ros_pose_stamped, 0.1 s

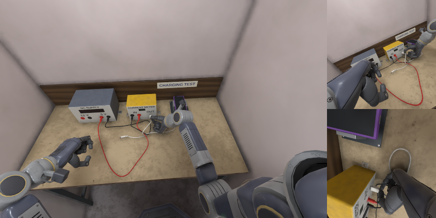R 572 -43 41, 58 79 -21, -3 -23 -97, 0, tips 17 37 108, 19 53 109, 6 45 63, -10 43 56, -22 41 51. L 379 204 159, 16 -34 -93, -96 17 -23, 11, tips 18 -29 106, 18 -65 108, 6 -44 74, -10 -40 66, -21 -39 60. Base. Camera 105 -15 673, 64 -14 -76, -21 -98 0
right_pose: {position: {x: 0.5723, y: -0.0432, z: 0.0414}, orientation: {x: -0.751, y: 0.200, z: -0.231, w: 0.586}}
right_gripper: {position: 0.0000}
right_thumb: {thumb_x: 0.0171, thumb_y: 0.0375, thumb_z: 0.1076}
right_index: {index_x: 0.0188, index_y: 0.0527, index_z: 0.1090}
right_middle: {middle_x: 0.0064, middle_y: 0.0446, middle_z: 0.0626}
right_ring: {ring_x: -0.0100, ring_y: 0.0428, ring_z: 0.0557}
right_little: {little_x: -0.0219, little_y: 0.0415, little_z: 0.0507}
left_pose: {position: {x: 0.3791, y: 0.2044, z: 0.1587}, orientation: {x: 0.616, y: -0.764, z: 0.187, w: 0.047}}
left_gripper: {position: 0.0108}
left_thumb: {thumb_x: 0.0179, thumb_y: -0.0287, thumb_z: 0.1064}
left_index: {index_x: 0.0178, index_y: -0.0654, index_z: 0.1078}
left_middle: {middle_x: 0.0060, middle_y: -0.0436, middle_z: 0.0740}
left_ring: {ring_x: -0.0096, ring_y: -0.0403, ring_z: 0.0657}
left_little: {little_x: -0.0210, little_y: -0.0387, little_z: 0.0598}
base: {forward: 0.0000, left: 0.0000, turn_left: 0.000}

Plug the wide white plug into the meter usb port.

right_pose: {position: {x: 0.5737, y: -0.0421, z: 0.0410}, orientation: {x: -0.762, y: 0.198, z: -0.231, w: 0.572}}
right_gripper: {position: 0.0003}
right_thumb: {thumb_x: 0.0201, thumb_y: 0.0565, thumb_z: 0.0956}
right_index: {index_x: 0.0228, index_y: 0.0357, index_z: 0.0960}
right_middle: {middle_x: 0.0064, middle_y: 0.0447, middle_z: 0.0626}
right_ring: {ring_x: -0.0104, ring_y: 0.0424, ring_z: 0.0561}
right_little: {little_x: -0.0219, little_y: 0.0425, little_z: 0.0507}
left_pose: {position: {x: 0.3808, y: 0.2041, z: 0.1580}, orientation: {x: 0.616, y: -0.764, z: 0.186, w: 0.048}}
left_gripper: {position: 0.0107}
left_thumb: {thumb_x: 0.0178, thumb_y: -0.0281, thumb_z: 0.1070}
left_index: {index_x: 0.0183, index_y: -0.0653, index_z: 0.1078}
left_middle: {middle_x: 0.0062, middle_y: -0.0436, middle_z: 0.0740}
left_ring: {ring_x: -0.0097, ring_y: -0.0404, ring_z: 0.0657}
left_little: {little_x: -0.0208, little_y: -0.0387, little_z: 0.0599}
base: {forward: 0.0001, left: 0.0000, turn_left: 0.000}
